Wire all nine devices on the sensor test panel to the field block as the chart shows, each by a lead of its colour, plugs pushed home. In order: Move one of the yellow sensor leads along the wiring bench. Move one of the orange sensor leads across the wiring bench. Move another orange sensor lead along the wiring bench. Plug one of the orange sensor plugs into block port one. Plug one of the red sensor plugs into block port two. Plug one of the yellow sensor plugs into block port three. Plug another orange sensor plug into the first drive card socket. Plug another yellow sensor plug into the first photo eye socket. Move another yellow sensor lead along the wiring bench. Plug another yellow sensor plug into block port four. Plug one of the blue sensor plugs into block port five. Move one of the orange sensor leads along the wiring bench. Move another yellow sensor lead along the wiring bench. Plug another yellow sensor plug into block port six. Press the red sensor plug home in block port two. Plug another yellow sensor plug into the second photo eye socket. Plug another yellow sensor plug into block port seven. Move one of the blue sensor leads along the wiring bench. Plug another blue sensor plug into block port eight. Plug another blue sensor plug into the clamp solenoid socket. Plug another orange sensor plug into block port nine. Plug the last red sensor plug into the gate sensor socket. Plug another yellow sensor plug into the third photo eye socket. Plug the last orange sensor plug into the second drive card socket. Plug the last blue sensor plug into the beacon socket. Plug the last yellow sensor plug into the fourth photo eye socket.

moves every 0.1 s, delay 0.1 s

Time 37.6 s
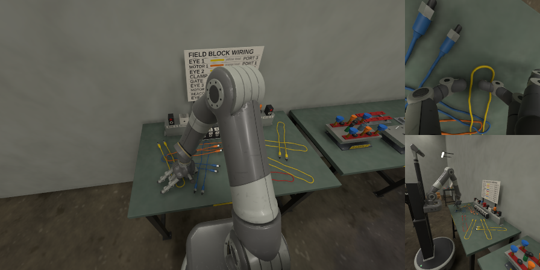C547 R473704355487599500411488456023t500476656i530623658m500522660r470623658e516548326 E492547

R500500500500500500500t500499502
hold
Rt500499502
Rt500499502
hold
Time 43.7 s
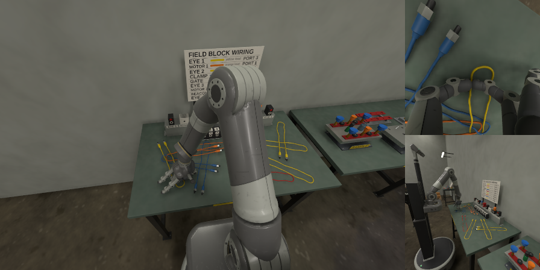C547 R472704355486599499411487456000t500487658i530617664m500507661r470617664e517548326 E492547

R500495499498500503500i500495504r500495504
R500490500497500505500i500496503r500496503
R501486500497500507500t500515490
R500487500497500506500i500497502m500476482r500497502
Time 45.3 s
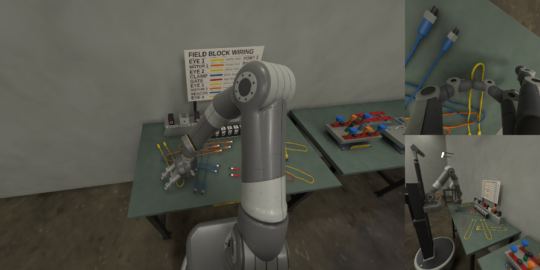C547 R472695354476597494413475457000t500488658i530600674m500507661r470600674e533544324 E492547

R500455496500503500500i500496502r500496502
R501450496500503500500
R501447496499503500500i500498501r500498501
R500446496499503500500
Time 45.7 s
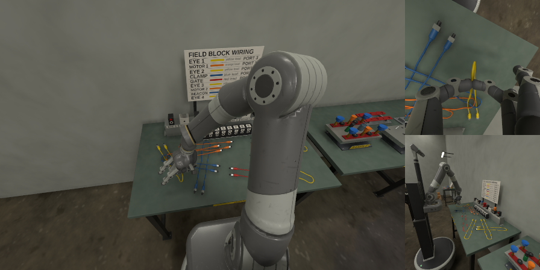C547 R473675353475597495411476461000t500488658i530596676m500507661r470596676e536533305 E492547

R499445497499504500500i500499500r500499500
R499443498499505500500
R498442498499506500500
R497440498499507500500
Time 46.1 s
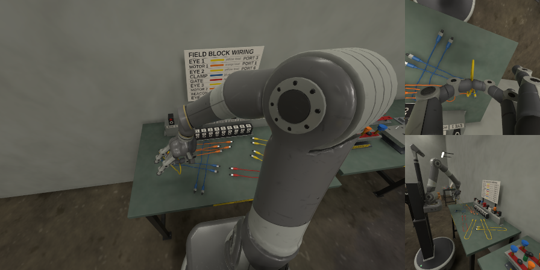C547 R472650351475597497409476468000t500488658i530594676m500507661r470594676e531526281 E492547

R498439498499507500500
R498439499499507500500
R498440499499507500500
R498442499499507500500
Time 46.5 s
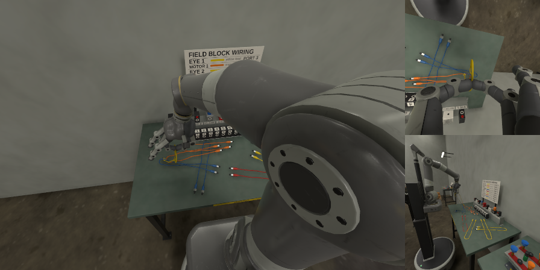C547 R471623351475597500406475478000t500488658i530595676m500507661r470595676e525526262 E492547

R498448499499507500500
R499461500499505500500
R499475501499503500500
R500488501
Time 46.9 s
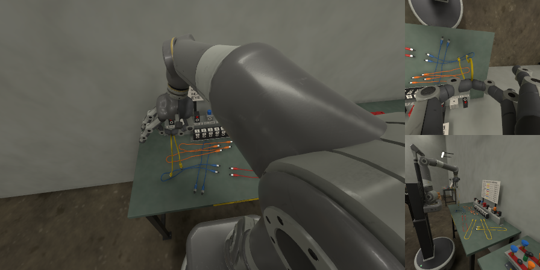C547 R471604350475597502404475486000t500488658i530595676m500507661r470595676e523526257 E492547

hold
hold
hold
hold
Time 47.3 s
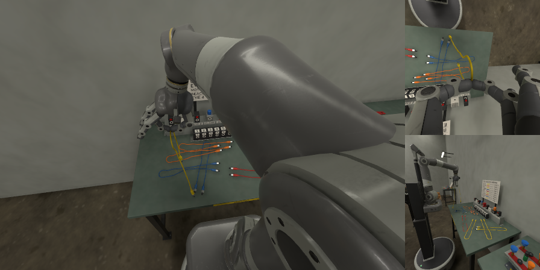C547 R471601350475597502404475487000t500488658i530595676m500507661r470595676e524526257 E492547

hold
hold
hold
hold
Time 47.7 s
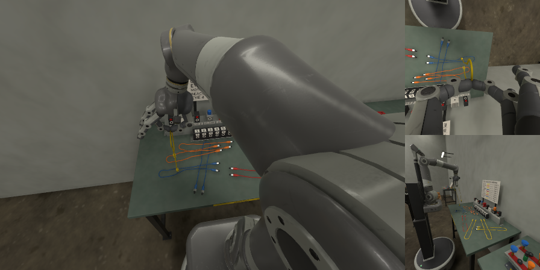C547 R471601350475597502404475487000t500488658i530595676m500507661r470595676e524526257 E492547

hold
hold
hold
hold
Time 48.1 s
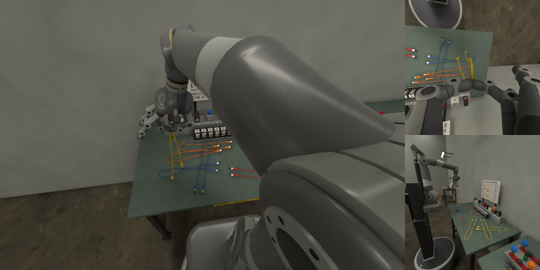C547 R471601350475597502404475487000t500488658i530595676m500507661r470595676e524526257 E492547

hold
hold
hold
hold
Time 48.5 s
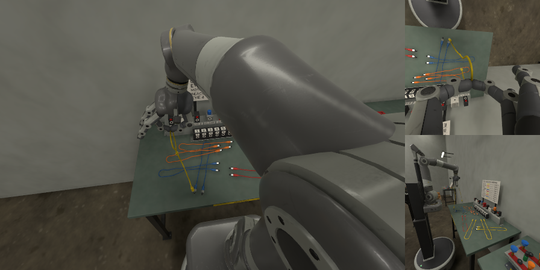C547 R471601350475597502404475487000t500488658i530595676m500507661r470595676e524526257 E492547

hold
hold
hold
hold
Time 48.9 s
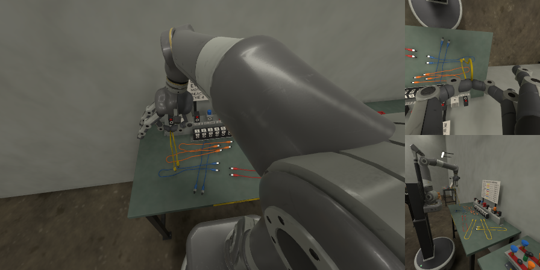C547 R471601350475597502404475487000t500488658i530595676m500507661r470595676e524526257 E492547

hold
hold
hold
hold
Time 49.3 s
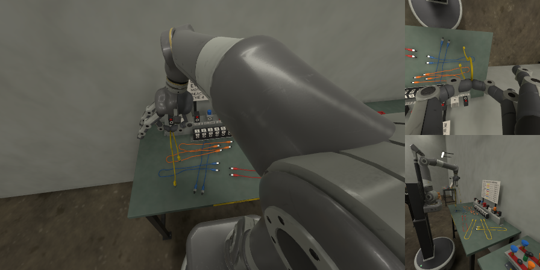C547 R471601350475597502404475487000t500488658i530595676m500507661r470595676e524526257 E492547

hold
hold
hold
hold
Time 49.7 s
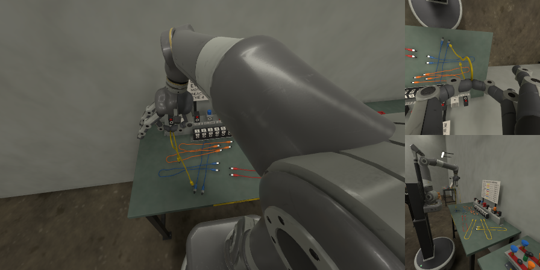C547 R471601350475597502404475487000t500488658i530595676m500507661r470595676e524526257 E492547

hold
hold
hold
hold
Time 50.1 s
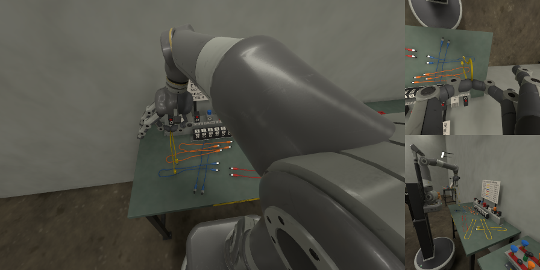C547 R471601350475597502404475487000t500488658i530595676m500507661r470595676e524526257 E492547

hold
hold
hold
hold
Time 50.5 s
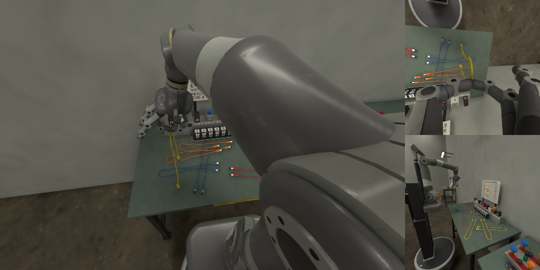C547 R471601350475597502404475487000t500488658i530595676m500507661r470595676e524526257 E492547

hold
hold
hold
hold
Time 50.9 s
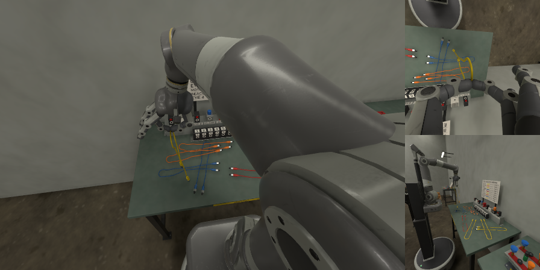C547 R471601350475597502404475487000t500488658i530595676m500507661r470595676e524526257 E492547

hold
hold
hold
hold
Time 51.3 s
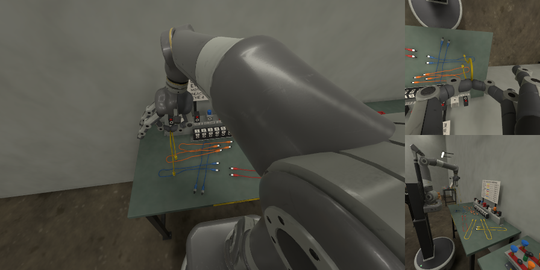C547 R471601350475597502404475487000t500488658i530595676m500507661r470595676e524526257 E492547

hold
hold
hold
hold
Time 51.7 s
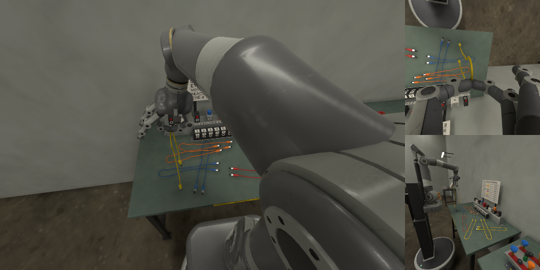C547 R471601350475597502404475487000t500488658i530595676m500507661r470595676e524526257 E492547

hold
hold
hold
hold
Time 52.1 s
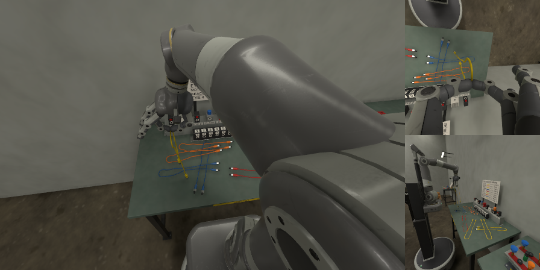C547 R471601350475597502404475487000t500488658i530595676m500507661r470595676e524526257 E492547

hold
hold
hold
hold
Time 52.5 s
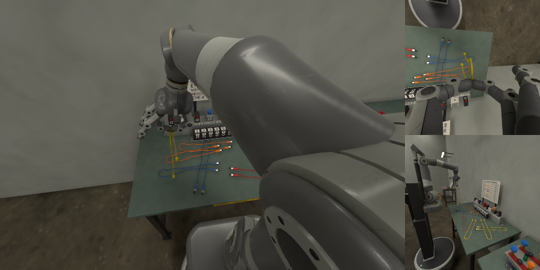C547 R471601350475597502404475487000t500488658i530595676m500507661r470595676e524526257 E492547

hold
hold
hold
hold
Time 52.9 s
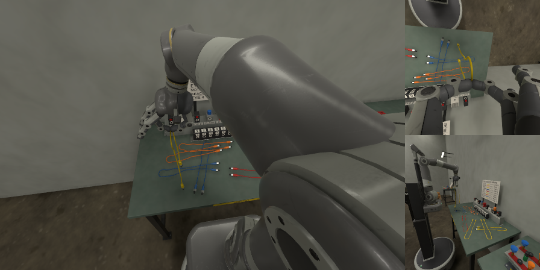C547 R471601350475597502404475487000t500488658i530595676m500507661r470595676e524526257 E492547

hold
hold
hold
hold
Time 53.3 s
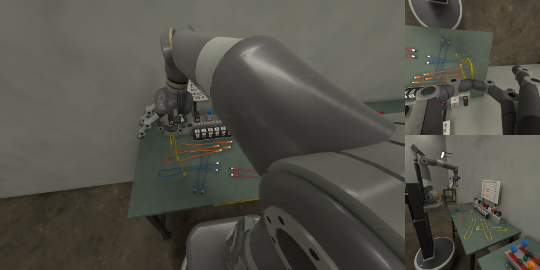C547 R471601350475597502404475487000t500488658i530595676m500507661r470595676e524526257 E492547

hold
hold
hold
hold
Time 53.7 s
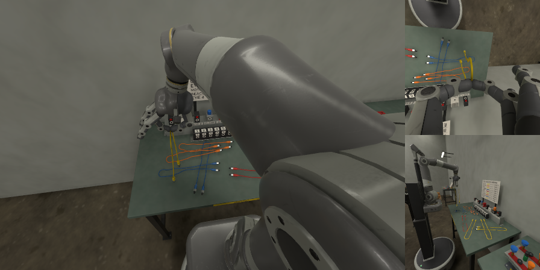C547 R471601350475597502404475487000t500488658i530595676m500507661r470595676e524526257 E492547

hold
hold
hold
hold
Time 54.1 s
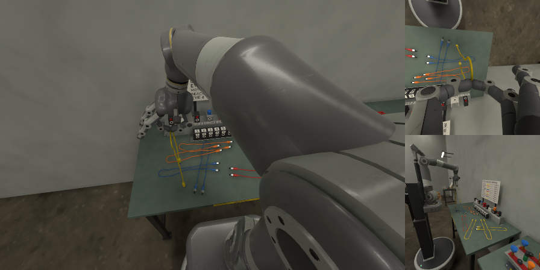C547 R471601350475597502404475487000t500488658i530595676m500507661r470595676e524526257 E492547

hold
hold
hold
hold
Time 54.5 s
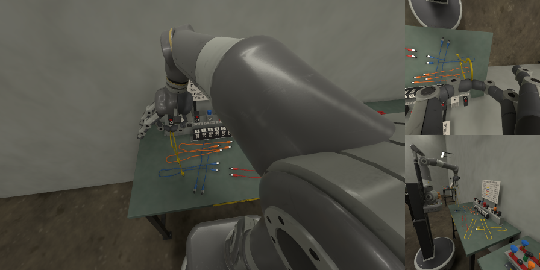C547 R471601350475597502404475487000t500488658i530595676m500507661r470595676e524526257 E492547

hold
hold
hold
hold
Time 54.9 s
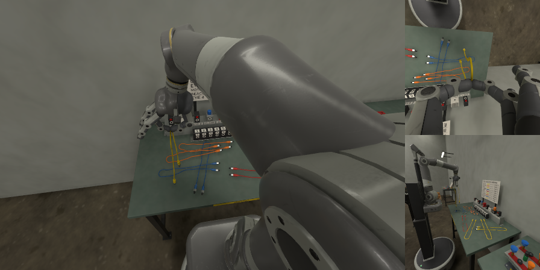C547 R471601350475597502404475487000t500488658i530595676m500507661r470595676e524526257 E492547

hold
hold
hold
hold
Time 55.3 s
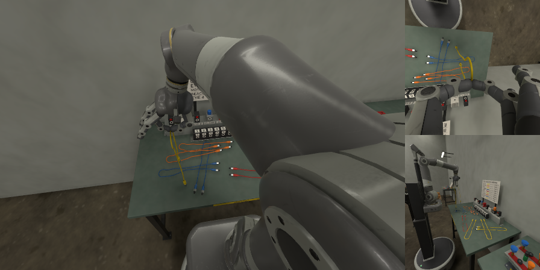C547 R471601350475597502404475487000t500488658i530595676m500507661r470595676e524526257 E492547

hold
hold
hold
hold
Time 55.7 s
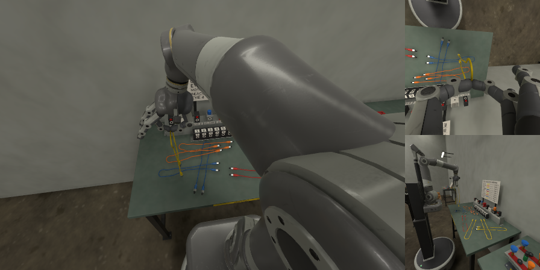C547 R471601350475597502404475487000t500488658i530595676m500507661r470595676e524526257 E492547

hold
hold
hold
hold
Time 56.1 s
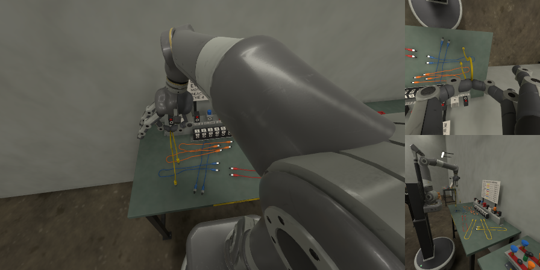C547 R471601350475597502404475487000t500488658i530595676m500507661r470595676e524526257 E492547

hold
hold
hold
hold
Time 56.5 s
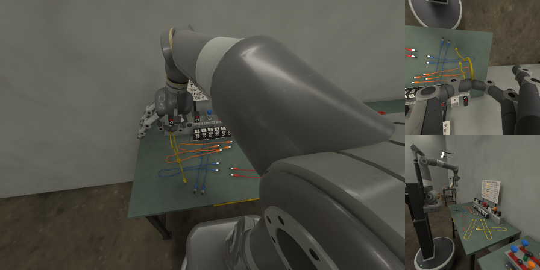C547 R471601350475597502404475487000t500488658i530595676m500507661r470595676e524526257 E492547

hold
hold
hold
hold
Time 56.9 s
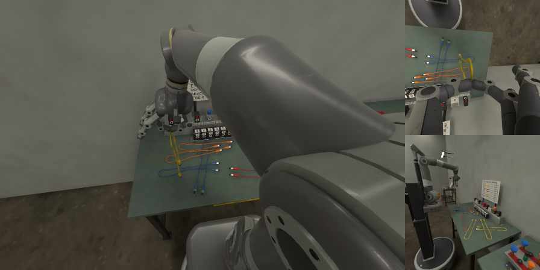C547 R471601350475597502404475487000t500488658i530595676m500507661r470595676e524526257 E492547

hold
hold
hold
hold
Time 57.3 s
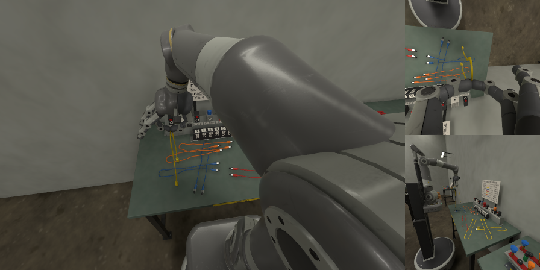C547 R471601350475597502404475487000t500488658i530595676m500507661r470595676e524526257 E492547

hold
hold
hold
hold
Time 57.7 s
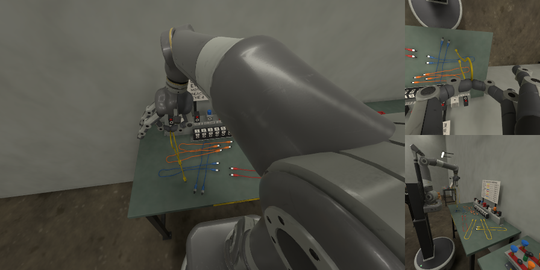C547 R471601350475597502404475487000t500488658i530595676m500507661r470595676e524526257 E492547

hold
hold
hold
hold
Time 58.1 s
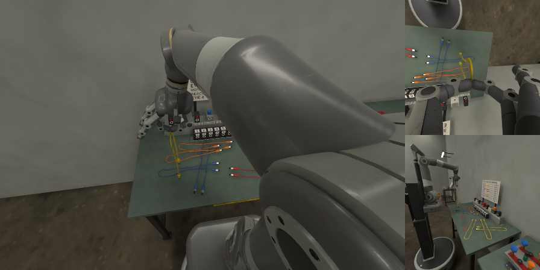C547 R471601350475597502404475487000t500488658i530595676m500507661r470595676e524526257 E492547

hold
hold
hold
hold
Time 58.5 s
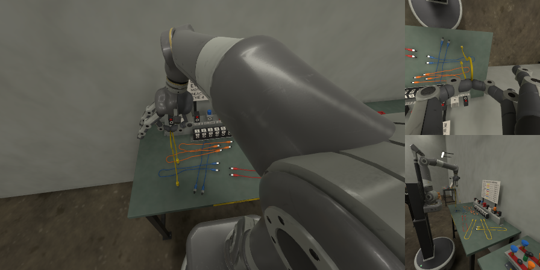C547 R471601350475597502404475487000t500488658i530595676m500507661r470595676e524526257 E492547

hold
hold
hold
hold
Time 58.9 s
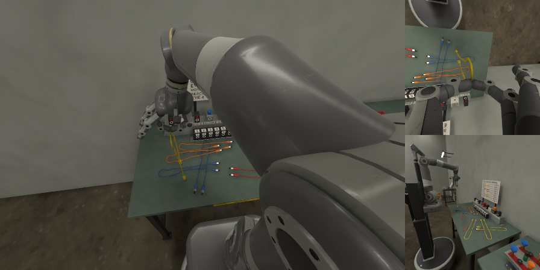C547 R471601350475597502404475487000t500488658i530595676m500507661r470595676e524526257 E492547

hold
hold
hold
hold
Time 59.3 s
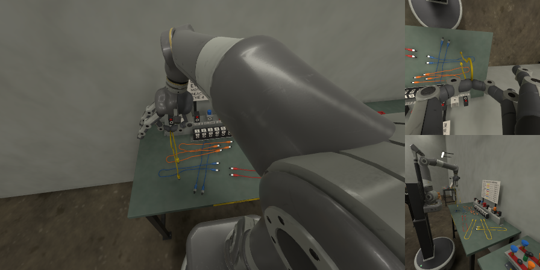C547 R471601350475597502404475487000t500488658i530595676m500507661r470595676e524526257 E492547

hold
hold
hold
hold
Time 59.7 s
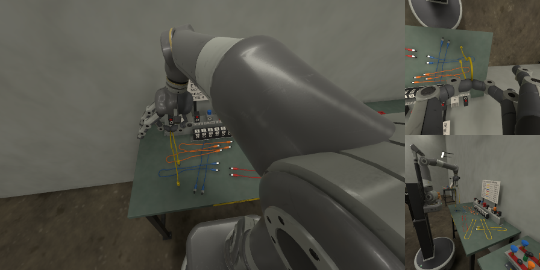C547 R471601350475597502404475487000t500488658i530595676m500507661r470595676e524526257 E492547

hold
hold
hold
hold
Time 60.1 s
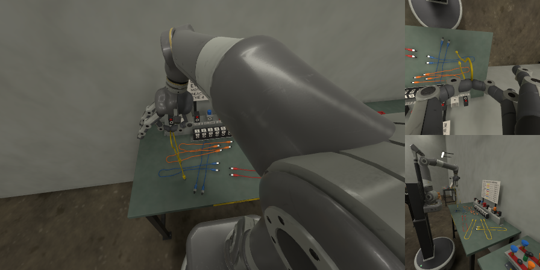C547 R471601350475597502404475487000t500488658i530595676m500507661r470595676e524526257 E492547

hold
hold
hold
hold
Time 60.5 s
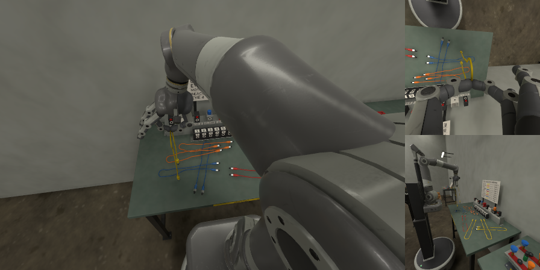C547 R471601350475597502404475487000t500488658i530595676m500507661r470595676e524526257 E492547

hold
hold
hold
hold
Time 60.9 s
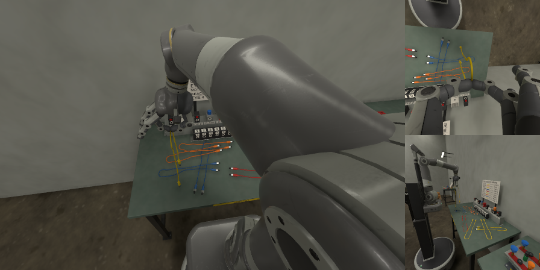C547 R471601350475597502404475487000t500488658i530595676m500507661r470595676e524526257 E492547

hold
hold
hold
hold
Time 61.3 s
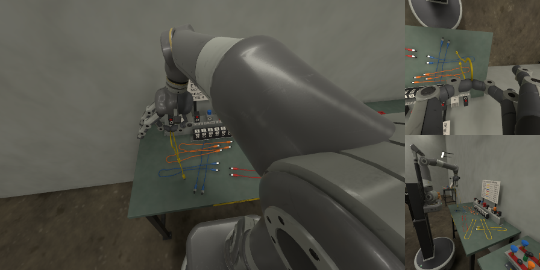C547 R471601350475597502404475487000t500488658i530595676m500507661r470595676e524526257 E492547

hold
hold
hold
hold
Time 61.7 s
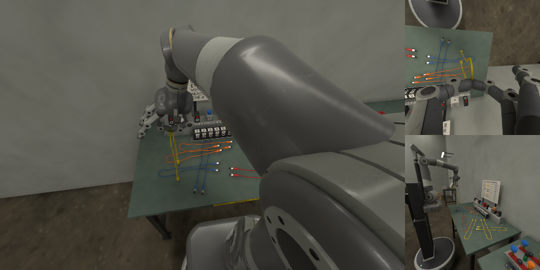C547 R471601350475597502404475487000t500488658i530595676m500507661r470595676e524526257 E492547

hold
R499499501
R495499506500503501500
R489499512500506501500
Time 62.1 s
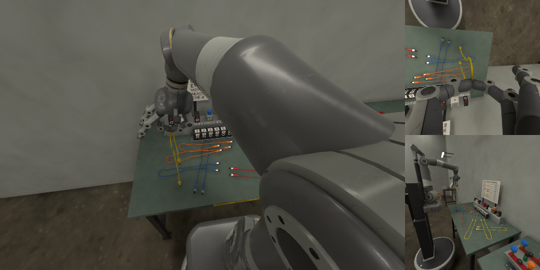C547 R470601351475597502404475488000t500488658i530595676m500507661r470595676e524526258 E492547

R481499522499510502500
R473498532499514503500
R468498538500516503500
R464497540500518504500
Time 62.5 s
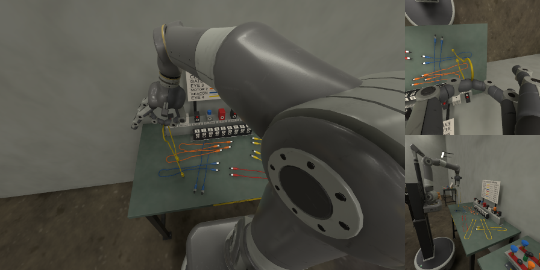C547 R461600362473596505404473505000t500488658i530595676m500507661r470595676e529526276 E492547

R462497541500519505500
R462497542501519504500
R462497542502519504500
R462497541502518505500
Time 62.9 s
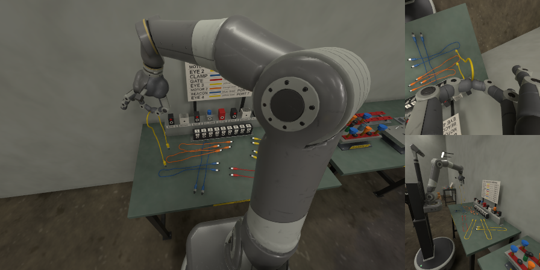C547 R446599378471595511410469530000t500488658i530595676m500507661r470595676e531530296 E492547

R462497541502518505500
R463497542503519504500
R464499539503518504500
R467502531503517503500
